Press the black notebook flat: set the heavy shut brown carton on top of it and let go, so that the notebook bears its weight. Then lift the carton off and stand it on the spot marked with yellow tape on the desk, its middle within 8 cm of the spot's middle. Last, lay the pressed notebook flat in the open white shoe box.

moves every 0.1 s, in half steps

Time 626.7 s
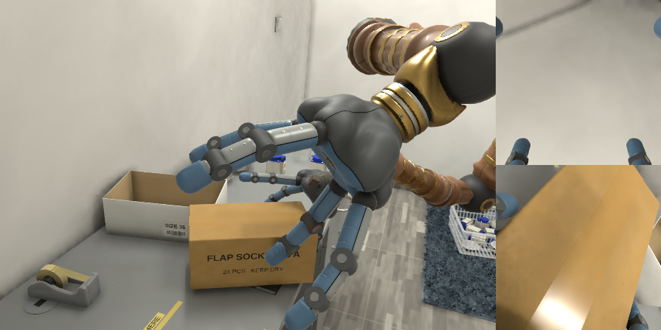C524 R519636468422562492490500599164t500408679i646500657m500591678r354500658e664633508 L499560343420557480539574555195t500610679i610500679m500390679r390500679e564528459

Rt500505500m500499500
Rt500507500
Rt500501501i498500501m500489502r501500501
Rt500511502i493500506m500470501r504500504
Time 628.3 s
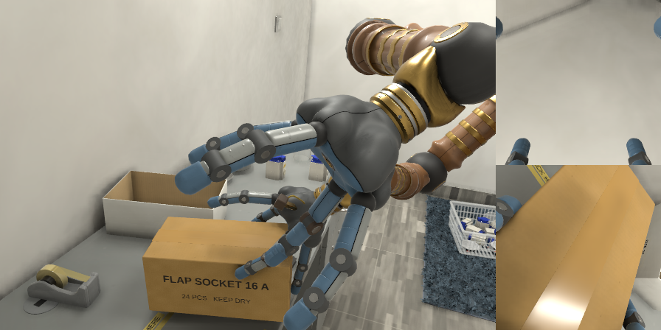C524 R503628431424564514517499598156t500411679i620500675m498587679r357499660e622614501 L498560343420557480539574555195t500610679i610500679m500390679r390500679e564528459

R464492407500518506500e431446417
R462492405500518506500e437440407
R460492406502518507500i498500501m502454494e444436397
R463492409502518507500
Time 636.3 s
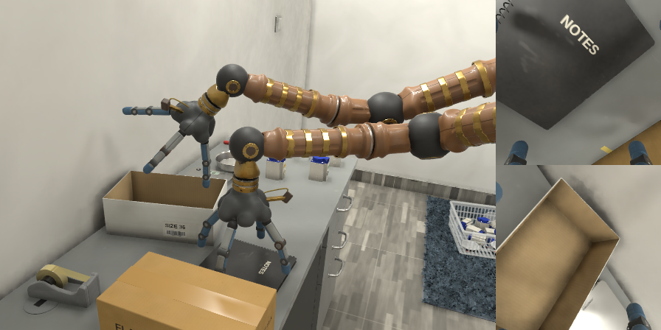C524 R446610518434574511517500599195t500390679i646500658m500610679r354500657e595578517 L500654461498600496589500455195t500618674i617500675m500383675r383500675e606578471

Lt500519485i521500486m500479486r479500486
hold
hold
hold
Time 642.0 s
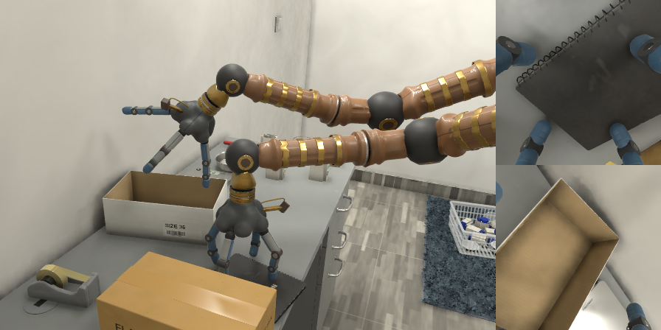C524 R446610518434574511517500599195t500390679i646500658m500610679r354500657e595578517 L500662462500600495589497455151t500594679i583500681m499423682r416500681e604581469

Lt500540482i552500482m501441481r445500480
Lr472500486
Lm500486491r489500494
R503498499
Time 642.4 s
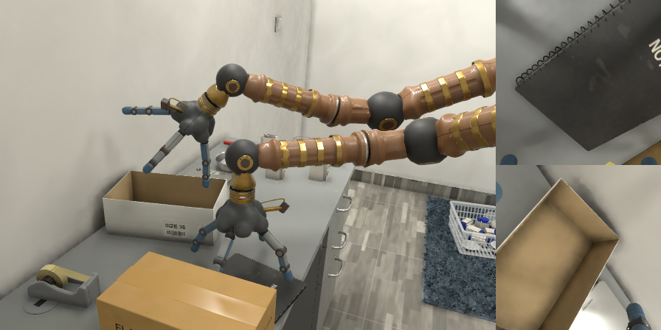C524 R445610518434574511517500599195t500390679i646500658m500610679r354500657e595578517 L500662462500600494589497455195t500627667i634500664m500366664r364500663e604581469

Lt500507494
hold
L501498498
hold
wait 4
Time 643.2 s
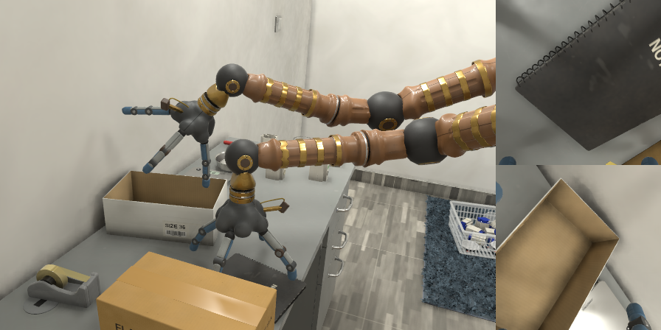C524 R445610518434574511517500599195t500390679i646500658m500610679r354500657e595578517 L500662462500600494589497454195t500635661i634500663m500365663r364500663e604581469

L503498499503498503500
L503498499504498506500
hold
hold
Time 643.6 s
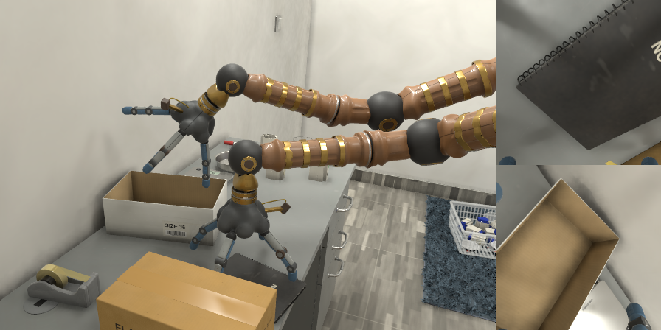C524 R445610518434574511517500599195t500390679i646500658m500610679r354500657e595578517 L500662462498600496589500455195t500635661i634500663m500365663r364500663e606581469

hold
L493508489500508500500t500497503i497500501m500504501r505500502
L485516482500514500500t500496503i495500503m500504503r504500503
L477508480500518500500t500498502i498500501m500502501r501500500
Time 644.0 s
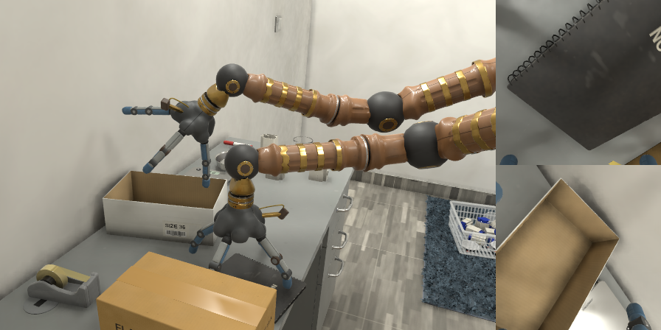C524 R445610518434574511517500599195t500390679i646500658m500610679r354500657e595578517 L497664460498600496586500449195t500632663i631500665m500368665r367500665e604582468

L474498483502518501500t500499501i497500502m500503502r503500502
L483504488502512501500t500495503i491500505m500510505r509500505
L494512494500506500500t500499500i499500500m500500499r501500500
L499510496t500501500i503500498
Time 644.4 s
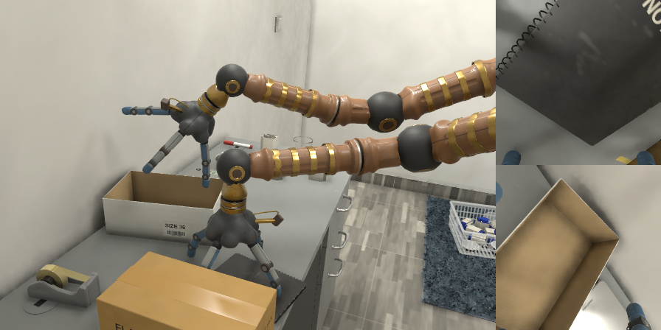C524 R445610518434574511517500599195t500390679i646500658m500610679r354500657e595578517 L493666458498600497581499442195t500630664i627500667m500373667r371500667e599583465

L499502496
hold
hold
Lt500496503i497500501m500503502r503500501
Lt500490507i491500506m500508506r508500506
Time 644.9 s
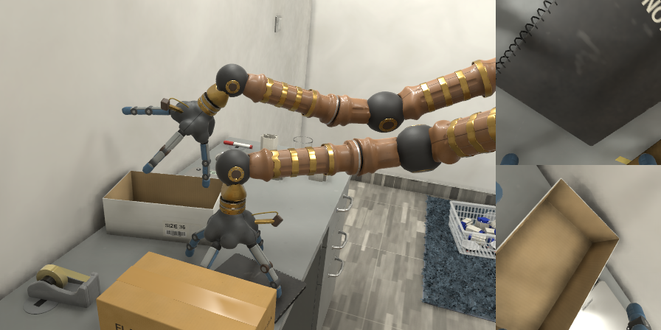C524 R445610518434574511517500599195t500390679i646500658m500610679r354500657e595578517 L493666457498600496581499442195t500631665i630500665m500371666r370500665e599584465

Lt500487510i488500509m500512509r512500509
Lt500487510i488500509m500512509r512500509
Lt500486509i488500508m500512508r514500509
Lt500483509i486500506m500513506r514500506
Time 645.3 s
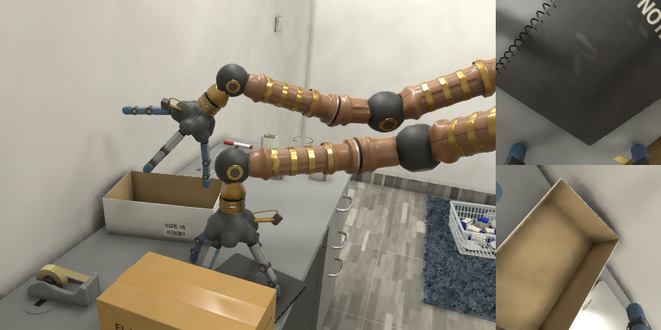C524 R446610518434574511517500599195t500390679i646500658m500610679r354500657e595577517 L494665457500600495581497442195t500626671i618500675m500384676r384500676e598583464

Lt500482509i486500505m500512504r513500504
Lm500506503r505500502
Lt500483507r504500501
L498510499t500483506m500505501
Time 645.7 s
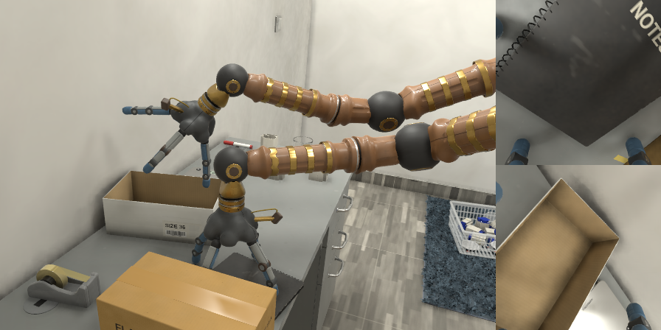C524 R446610518434574511517500599195t500390679i646500658m500610679r354500657e595577517 L494664457501600495581497442195t500620674i609500678m500390679r393500679e597583464

Lt500493502i493500502m500506501r505500501
Lt500488505i484500504m500515504r512500503
Lt500481507i475500505m500525505r521500504
Lt500476509i470499506m500530506r525500504
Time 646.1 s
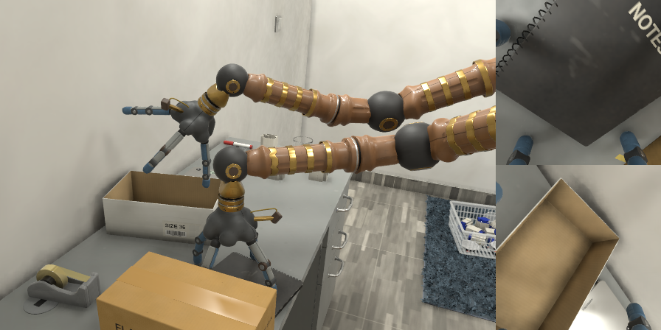C524 R446610518434574511517500599195t500390679i646500658m500610679r354500657e595577517 L493664457500600497581498442195t500618675i598501680m500401681r409500682e597582464

Lt500475508m500526504
Lt500479507i482500501m500517501r509500499
Lt500485506i491502500m500506500r497500498
Lt500489504i496502499m500500499r492500498
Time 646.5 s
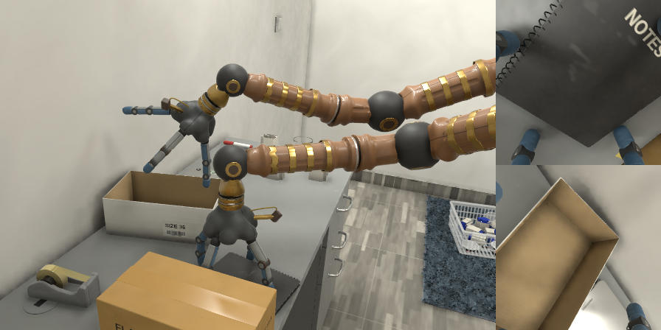C524 R446610518434574511517500599195t500390679i646500658m500610679r354500657e595577517 L493663458500600496581497442181t500613677i591498681m500412681r419500682e597582465

Lt500491503i499502499m500496499r490500498
L501516496t500492503i501502499m500494499r490500498
Lt500494502i502502499m499493499r492500498
Lt500489502i496502499m499499499r500500499
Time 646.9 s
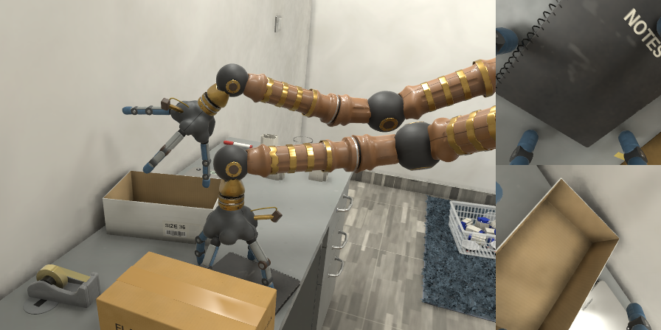C524 R446610518434574511517500599195t500390679i646500658m500610679r354500657e595577517 L493664457500600495581497442184t500612677i593499680m501409681r408500680e597582465

L501514498i496501500m499499499r501500499
Li497500500
Lt500490503
Li498501500m499499500r499500500
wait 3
Li499501500
hold
hold
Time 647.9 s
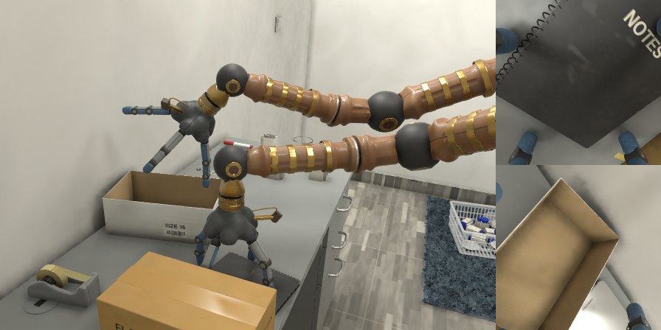C524 R446610518434574511517500599195t500390679i646500658m500610679r354500657e595577517 L494664457500600495581497442184t500611676i593499679m501408679r409500679e597582465

L501500498500500500500
hold
Lt500495501
L503502499
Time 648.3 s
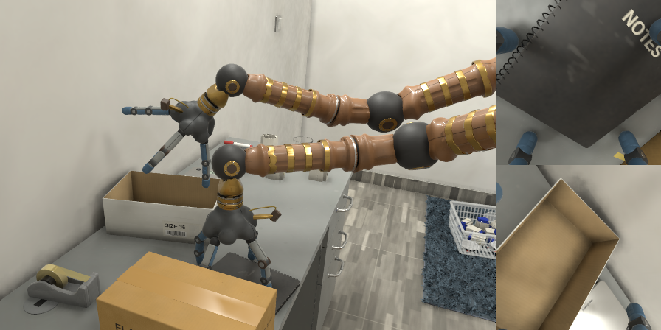C524 R445610518434574511517500599195t500390679i646500658m500610679r354500657e595577517 L494663457502600494581495442178t500605678i593500679m500407679r409500679e597582465

L503498499500500500500
hold
hold
hold
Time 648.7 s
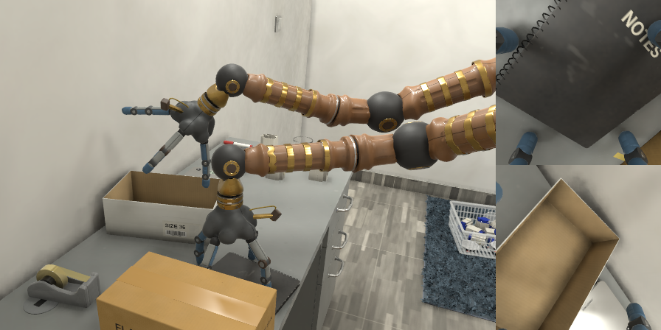C524 R445610518434574511517500599195t500390679i646500658m500610679r354500657e595578517 L494663457502600494581495442176t500603679i593500679m500407679r409500679e597582465

hold
Lt500503500i502500500m500496499r496500499
Lt500512496i517500496m500482495r481500495
Lt500523489i533500489m500467488r465500488
Lt500524487i535500486m500466486r465500486
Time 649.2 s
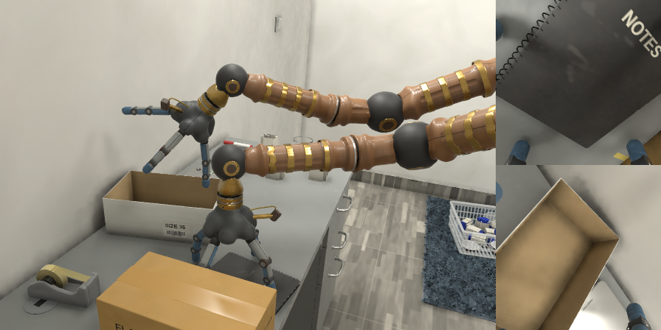C524 R445610518434574511517500599195t500390679i646500658m500610679r354500657e595578517 L494663457502600494581495442195t500619672i615500673m500384673r385500673e597582465

Lt500517490i524500489r476500489
hold
hold
Lt500501499
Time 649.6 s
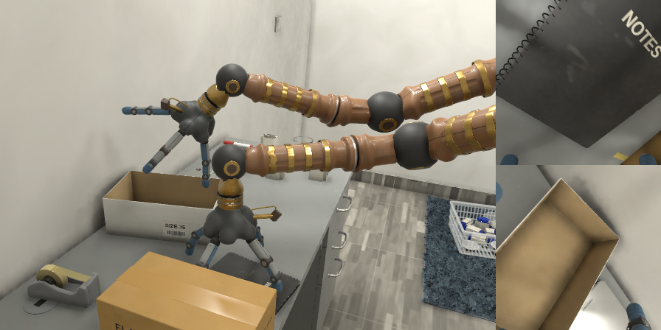C524 R445610518434574511517500599195t500390679i646500658m500610679r354500657e595578517 L494663457502600494581495442195t500632664i631500665m500369665r369500665e597582465

Lt500500499
hold
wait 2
L504492501506500508500
L509486505t500503497i504500498m500496498r496500498
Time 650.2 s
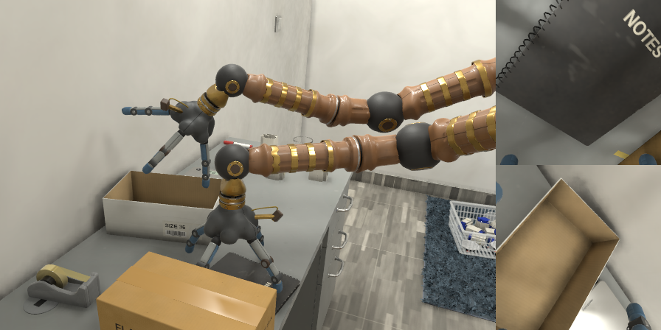C524 R445611518434574511517500599195t500390679i646500658m500610679r354500657e595578517 L494662458499600497581499442195t500632663i631500665m500368665r369500665e599582465

L527484507504498501500
L544484507505498497500r496500498
L553490505508498496500
L556496504506496496500e532500513
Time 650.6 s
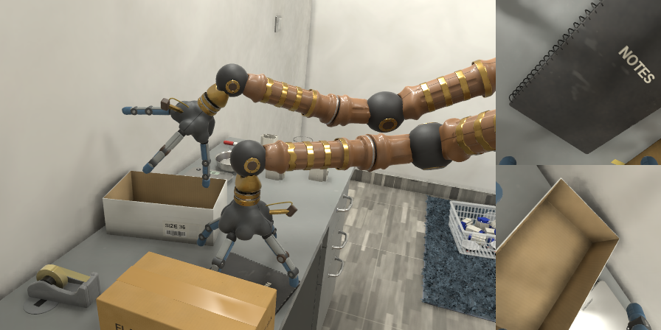C524 R445610518434574511517500599195t500390679i646500658m500610679r354500657e595578517 L504660459500600501582501443195t500635661i635500663m500365663r365500663e607583468

L549500504506496496500
L537500504504498495500
L519500500
L507498498501500498500
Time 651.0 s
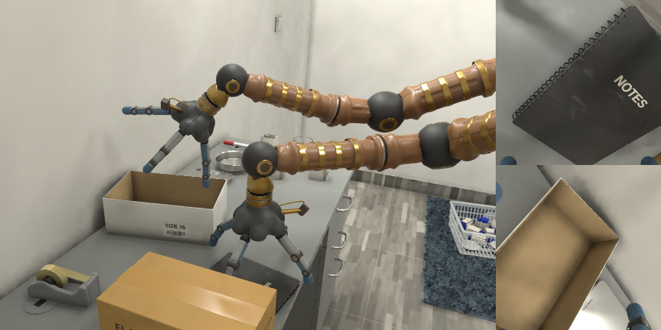C524 R445610518434574511517500599195t500390679i646500658m500610679r354500657e595577517 L510660460502600503583500445195t500635661i635500663m500365663r365500663e613584470

hold
hold
L501512498
L501524498
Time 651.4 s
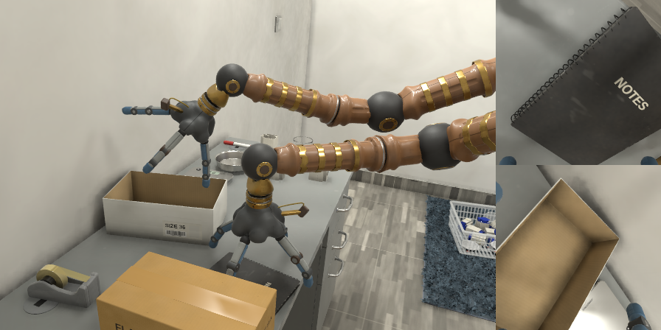C524 R445610518434574511517500599195t500390679i646500658m500610679r354500657e595577517 L510662460502600504583500445195t500635661i635500663m500365663r365500663e613584470

L501526498
L503522499
L503512499
hold
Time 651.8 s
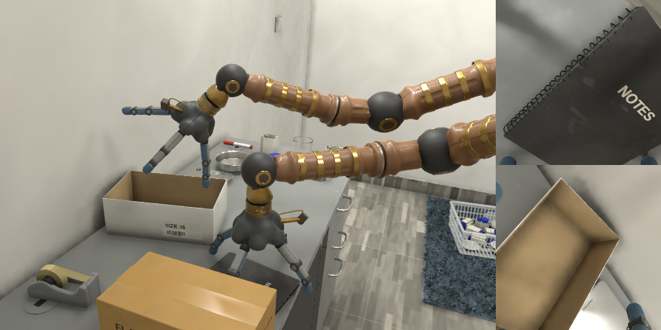C524 R445610518434574511517500599195t500390679i646500658m500610679r354500657e595578517 L510666460502600504583500445195t500635661i635500663m500365663r365500663e612586468

hold
Lt500494506i494500503m500506503r506500503
Lt500488510i488500507m500512507r512500507
Lt500488510i487500508m500513508r513500508
Lt500488508i489500507m500511507r511500507
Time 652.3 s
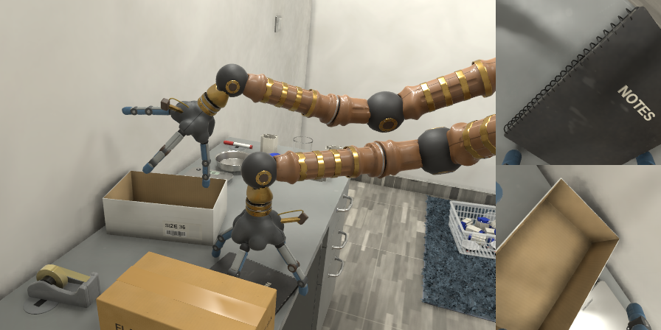C524 R445610518434574511517500599195t500390679i646500658m500610679r354500657e595578517 L510666460502600504583500445195t500623670i624500670m500376670r374500669e613586468

Lt500491506i488500508m500512508r501500500
Lt500491506i489500507m500511507r499500499
Lt500493504i490500506m500510506
Lt500493504i489500504m500511504
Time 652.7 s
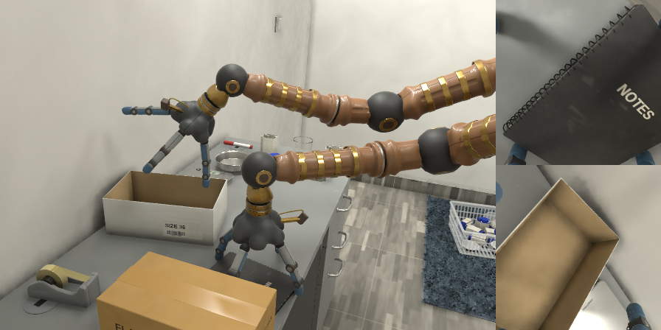C524 R445610518434574511517500599195t500390679i646500658m500610679r354500657e595577517 L510666460502600504583500445195t500614677i611500678m500385676r374500669e613586468

Lt500501499i496500502m500499499
Lt500505497i496500501
L501500498t500500499i495500501m500505502r505500502
Lt500492503i485500504m500516506r513500506
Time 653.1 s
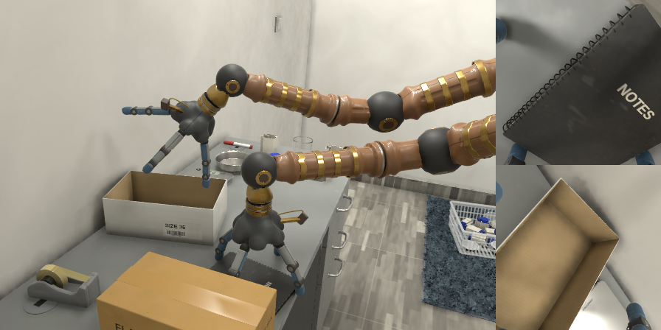C524 R445610518434574511517500599195t500390679i646500658m500610679r354500657e595577517 L510666460502600504583500445195t500615675i605500679m500386676r376500669e612586468

Lt500485505i476500505m500525508r522500509
L503496499t500485505i478500505m500526508r522500509
Li483500503m498524506
Lt500485505i491500502m495524507r518500507
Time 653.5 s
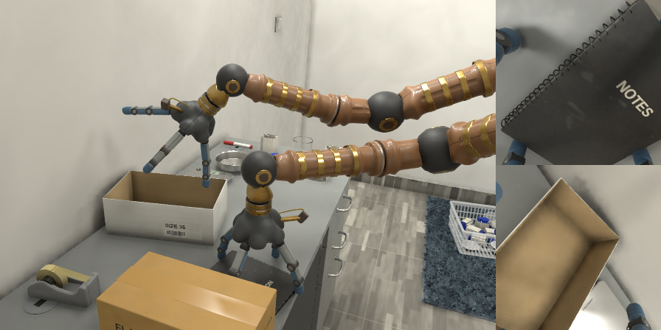C524 R446610518434574511517500599195t500390679i646500658m500610679r354500657e595577517 L510665460503600505583500445195t500614676i591500683m504389678r381500672e612586469

Lt500484505i495500501m492524506r517500506
Lm491523506
hold
L501492496m490524506r517501506
L501476496e496488507
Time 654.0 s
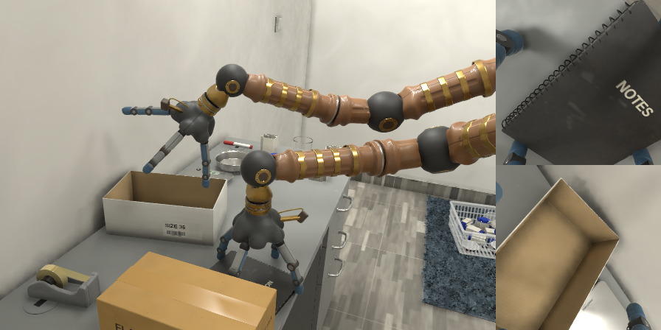C524 R445611518434574511517500599195t500390679i646500658m500610679r354500657e595577517 L510665460503600504583500445195t500614677i589500684m502389678r381500672e612586469

L501454498i490500501m491523506
L501436496
L503420492
L501406492e487462519
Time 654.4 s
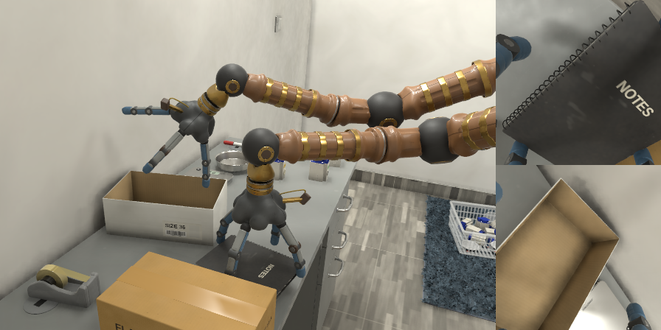C524 R445610518434574511517500599195t500390679i646500658m500610679r354500657e595578517 L510649459502600504583501445195t500614677i580500684m501389678r380501671e612581472

L501400490e483456520
L499396489e480458516
R503508497 L497410472498496499500e474466508
R503524492 L493430441498488499500e465454509
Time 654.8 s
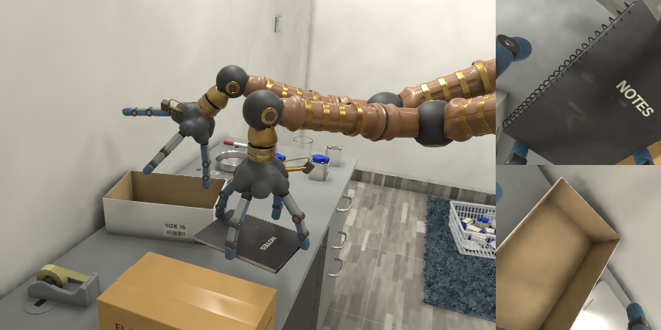C524 R446612518434574511517500599195t500390679i646500658m500610679r354500657e595578517 L510629454502600504585501447195t500614677i580500684m501389678r380501671e610572476

R501540490 L489454420500484500500e458450507
R502550488 L490478412500482500500m492523506r516500506e453472495
R502550488 L490490418498484499500e456494485
R501544490500498500500 L492494436498488499500e463502483
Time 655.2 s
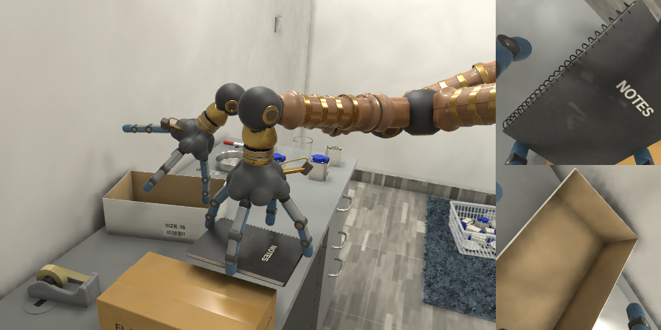C524 R445623515434574511517500599195t500390679i646500658m500610679r354500657e596581515 L507625436502600505591501458195t500614677i580500684m500389678r380501671e602566476

R504528493 L496494461498492499500e477502488
L501496484e489502494
R504498499
hold
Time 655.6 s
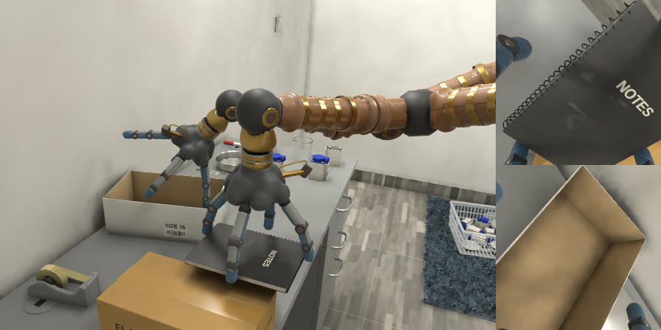C524 R446626515434574511516500599195t500390679i646500658m500610679r354500657e596582514 L507625433502600505592500460195t500614677i580500684m500389678r380501671e599566474

hold
hold
R517496493
R534496488
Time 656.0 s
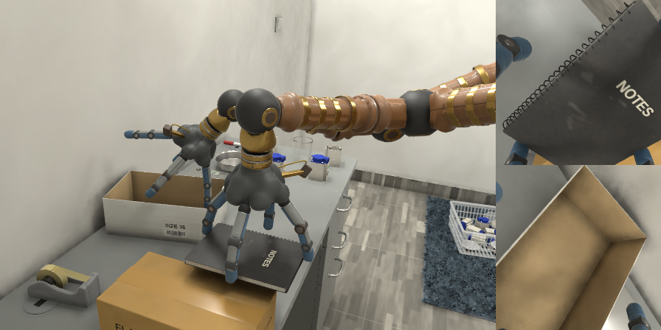C524 R447626514434574511516500599195t500390679i646500658m500610679r354500657e598583514 L506625433502600504592500460195t500614677i580500684m500389678r380501671e599566474

R543500485
R549500481
R556500479r501500501
R558500478r499500500
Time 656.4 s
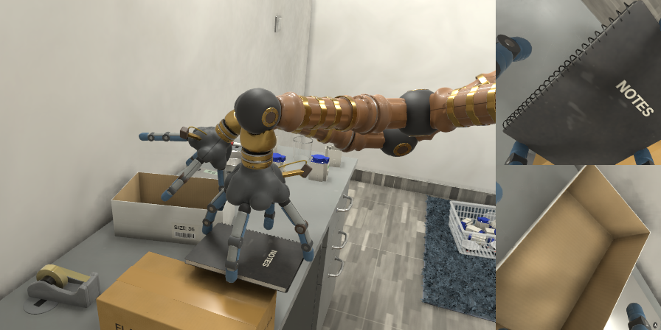C524 R459626510434574511516500599195t500390679i646500658m500610679r355500658e606594516 L506625433502600504592500460195t500614677i580500684m500389678r380501671e599566474

R559500476
R559500476e535536503 Lm494523506
R559500476e535534503
R558500478e534534499
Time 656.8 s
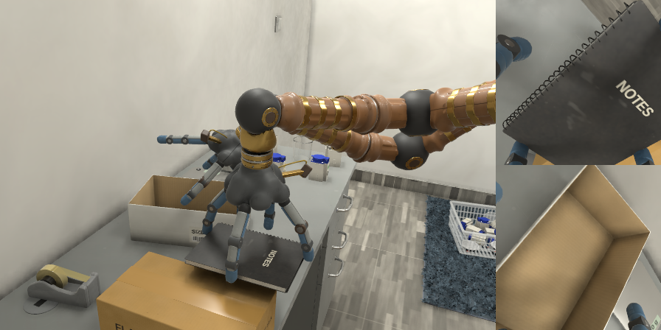C524 R472626505434574511516500599195t500390679i646500658m500610679r354500658e615604516 L506625433502600504592500460195t500614677i580500684m500389678r380501671e599566474

R559500476e534532494
R559500476e534530493
R560500478e535530491 Lt501483504r515499505
R558500478e535528491
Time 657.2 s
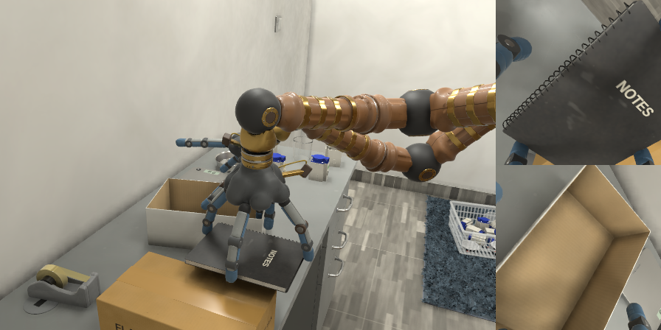C524 R485626500434574510516500599195t500390679i646500658m500610679r354500658e624613514 L506625433502600504592500460195t500613676i580500684m500389678r380501671e599566474

R552500477e529522491
R542500482e522518493
R525500489e510508497
hold
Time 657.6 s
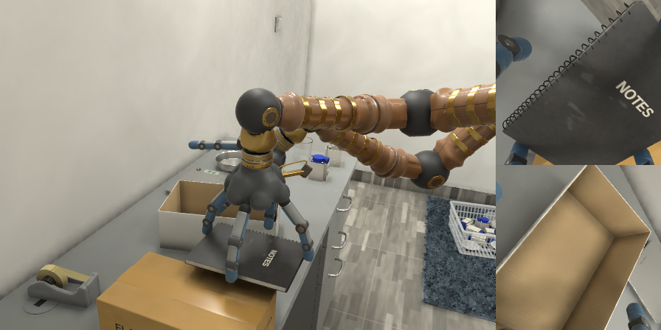C524 R492626497434574511516500599195t500390679i646500658m500610679r354500658e630617513 L507625433502600504592500460195t500613676i580500684m500389677r380501671e599566474

hold
R503500499
hold
Lt501484505m495524506r515500506
R497488501
